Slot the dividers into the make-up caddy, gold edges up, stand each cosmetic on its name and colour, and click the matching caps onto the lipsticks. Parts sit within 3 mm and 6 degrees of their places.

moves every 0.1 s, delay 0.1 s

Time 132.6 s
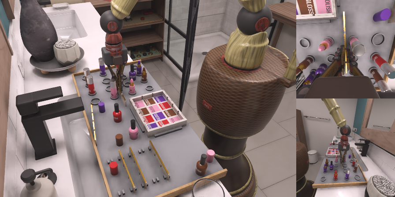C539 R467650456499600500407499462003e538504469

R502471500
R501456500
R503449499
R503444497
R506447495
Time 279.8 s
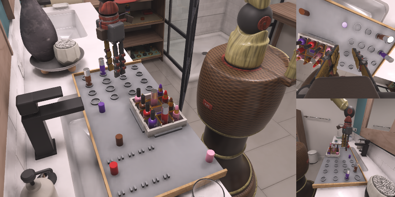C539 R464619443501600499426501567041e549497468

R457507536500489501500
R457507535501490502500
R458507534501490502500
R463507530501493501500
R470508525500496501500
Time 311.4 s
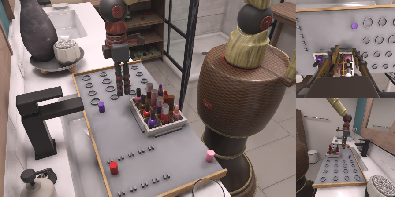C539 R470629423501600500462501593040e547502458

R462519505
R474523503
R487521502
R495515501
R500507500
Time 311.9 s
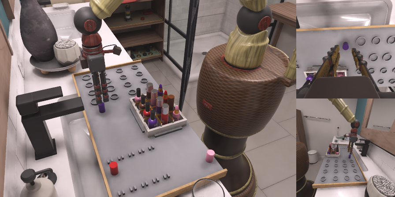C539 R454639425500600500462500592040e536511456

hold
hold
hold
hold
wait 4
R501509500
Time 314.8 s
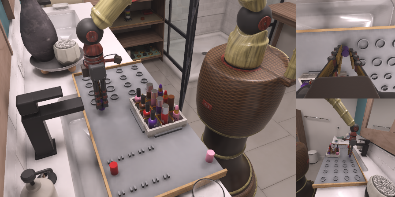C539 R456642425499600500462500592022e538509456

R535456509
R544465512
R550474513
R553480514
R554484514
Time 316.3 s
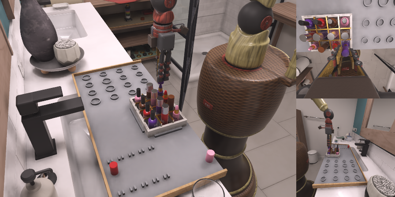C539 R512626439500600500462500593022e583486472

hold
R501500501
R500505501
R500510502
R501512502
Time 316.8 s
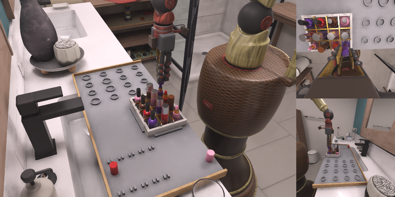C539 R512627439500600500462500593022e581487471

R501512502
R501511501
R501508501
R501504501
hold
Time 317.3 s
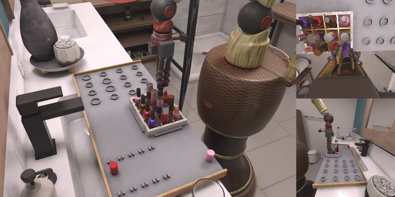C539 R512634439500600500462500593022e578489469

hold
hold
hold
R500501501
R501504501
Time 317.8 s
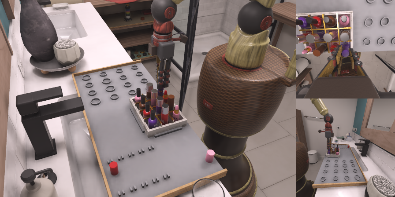C539 R512634439500600500462500593022e578489469

R501505501
R501505501
R502506502
R503508502
R503511502500500499500
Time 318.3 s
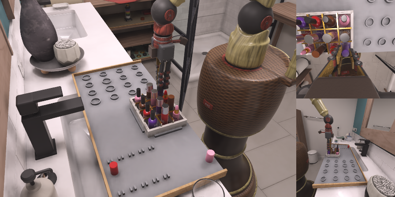C539 R512636439499600500462500593022e576489469

R504512502
R504513503
hold
hold
R503506502
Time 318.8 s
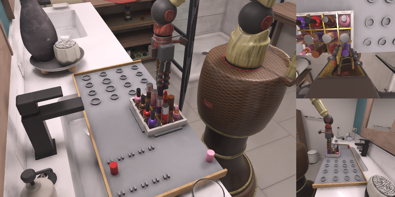C539 R512636439499600499462500592022e576490469

R502500501
R501495501500500500500
R502491502
R502491502
hold
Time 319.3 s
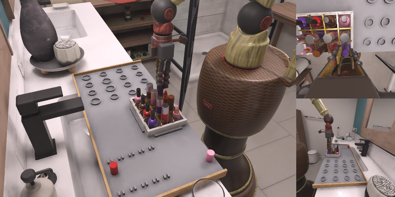C539 R512634439499600499462500592022e578489470

hold
hold
hold
hold
R500501501
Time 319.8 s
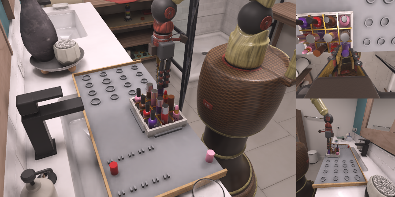C539 R512634439499600499462500592022e578489470

R500504501
R500505501
R500503501
hold
hold
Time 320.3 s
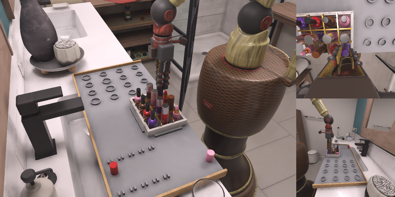C539 R512636439499600499462500592022e576489469

hold
Re493499496
hold
hold
R500499501500500500512
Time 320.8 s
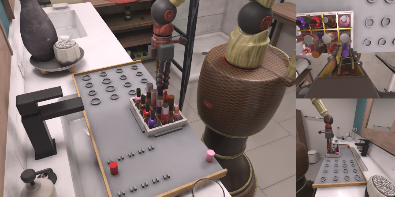C539 R512636439499600499462500593022e576489469

hold
hold
hold
R501499501
hold
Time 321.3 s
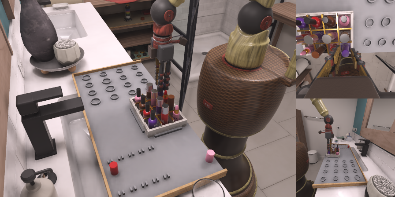C539 R512636439499600500462500593034e576489469

hold
hold
R501486501
R502473498
R506461490
R511460480500500500506
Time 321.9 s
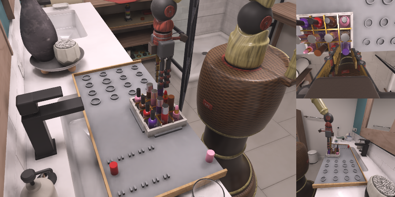C539 R512629438499600499462500593034e583486471

R517475466
R521494456
R524507452
R524510451
R525511452
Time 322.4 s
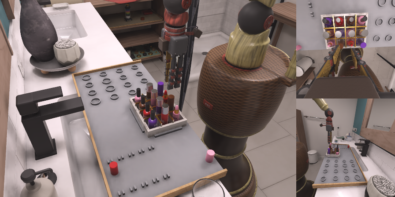C539 R522622418499600500462499593039e586486466

R526511453
R525511453
R525512453
R524512452
R525511452
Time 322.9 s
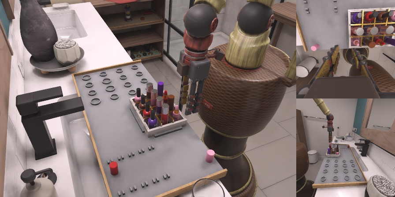C539 R535629393499600501462499593040e583490452

R525511452
R524512454
R520515461
R516517470
R510516483
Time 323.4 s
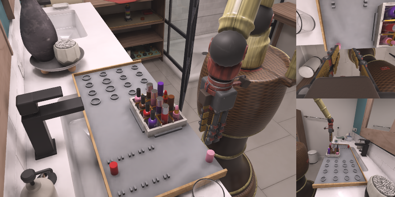C539 R546636369499600500462499593040e582496437

R505513493
R502507498
hold
hold
hold
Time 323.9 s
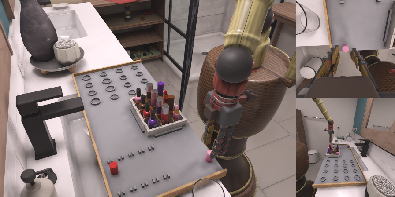C539 R548641366500600499462500593040e582498434

hold
hold
R499499502
hold
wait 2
R501508501
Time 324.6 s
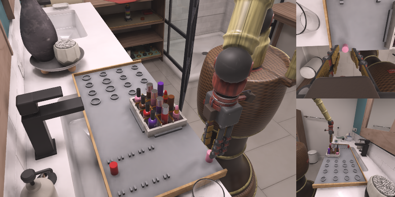C539 R548641366500600499462500593040e581498433

R501518501
R501521501
R501514501
R501506501
hold
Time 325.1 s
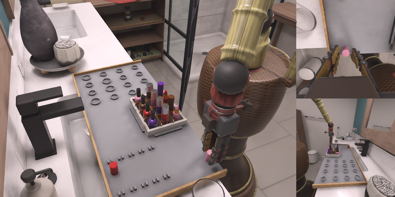C539 R548649365500600500462500593040e579502429

hold
R500498502500500500472
hold
hold
hold
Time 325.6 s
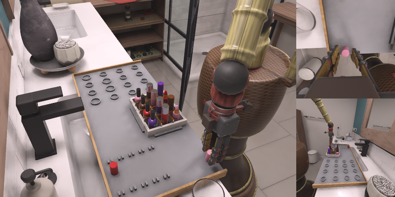C539 R548649366500600500462500593038e579502429

hold
hold
hold
hold
hold
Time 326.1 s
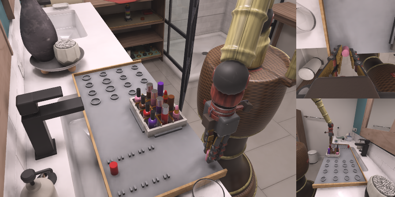C539 R548649366500600500462500593022e579502429

hold
hold
hold
R499488504
R496478509
R489470520
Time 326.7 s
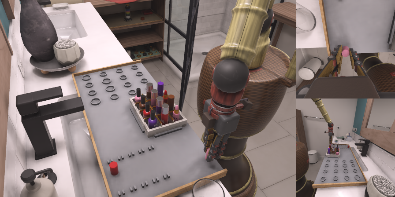C539 R547645367500600499462500592022e580500432

R484469532
R480471538
R479474540
R478477541
R478478542
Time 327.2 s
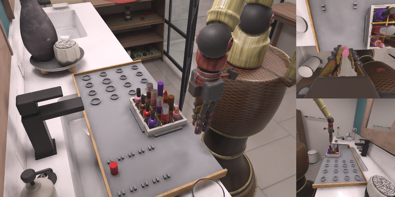C539 R537631385500600499462501592022e582491449

R478480542
R478482541
R481487537
R484493530
R489500521
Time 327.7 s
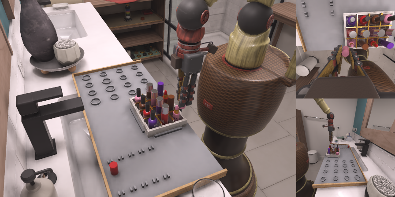C539 R527624405500600499462501593022e584487461

R494504512
R498504506
hold
hold
hold
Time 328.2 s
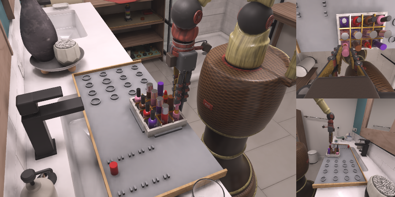C539 R525626408499600500462500593022e583487461

R500504501
R500510500
R500514500
R501513501
R501510502
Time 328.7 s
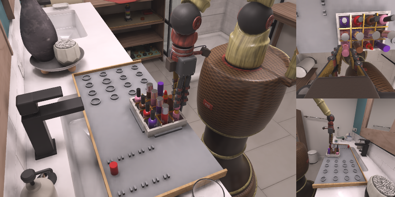C539 R525631407500600500462500593022e580489458

R501507502
hold
R500500501
hold
hold
R501501502
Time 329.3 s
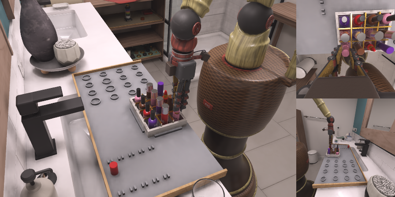C539 R525634407499600500462500593022e579490458

R501504502
R501506502
R501506502
R501505502
R502508503500500499500
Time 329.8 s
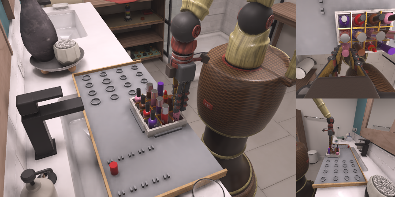C539 R525636407499600499462500593022e578490457

R502511503
R503513503
R503513504
hold
hold
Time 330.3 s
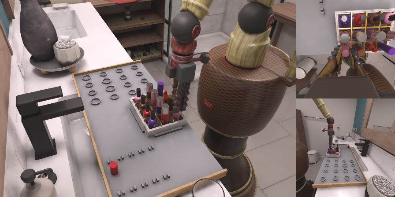C539 R525636407499600499462501593022e577491456

R502507503
R501501502
R501495501500500500500
R501491502
R501491502
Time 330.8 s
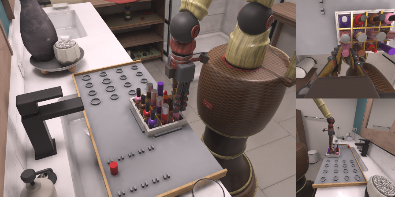C539 R525635407500600499462500593022e579490457

hold
hold
hold
R500501502
R501503502
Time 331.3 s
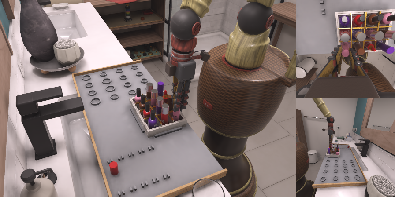C539 R525634407500600499462501593022e579490457

R501504502
R500503502
R500501502
hold
hold
R501500501500500500510
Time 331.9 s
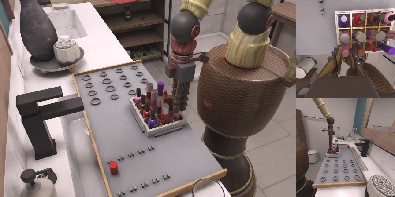C539 R525636408500600499462501593022e578490457

R500500501500500500508
hold
hold
hold
hold
hold
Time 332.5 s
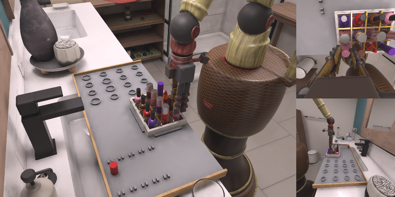C539 R525636407500600499462501593030e578491457

R501498502
hold
hold
hold
R500485501
R498471499
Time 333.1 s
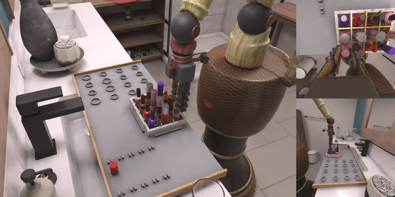C539 R525636408500600499462500593030e579490458

R491462492
R483465484500500500505
R472481472
R464501464
R461512460
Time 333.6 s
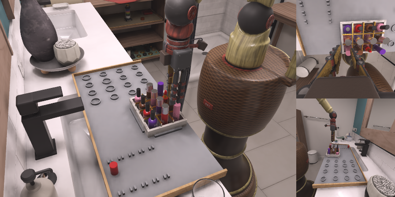C539 R516622399500600499462501592030e575490454

R461512460
R462510461
R463510462
R462510461
R461511460
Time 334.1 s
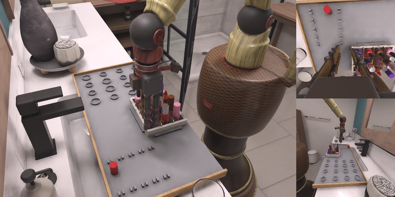C539 R496628377500600500462500592035e558503437

R461512461
R463512462
R468513467
R475515475
R486515486
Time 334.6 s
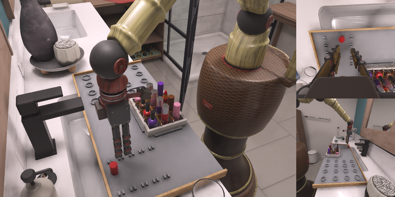C539 R477636357501600500462500592035e544521423

R494513495
R499507500
hold
hold
R501509501
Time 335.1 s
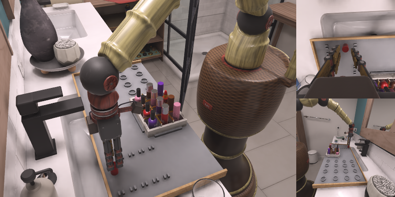C539 R474640355500600499462501592035e542524421

R501519500
R501522501
R500515501
R501506502
hold
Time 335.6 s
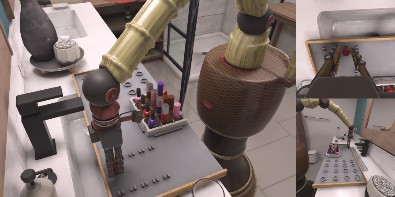C539 R474649354500600499462500592035e540528419

hold
R501498502500500500477
hold
R500498501
R500498501
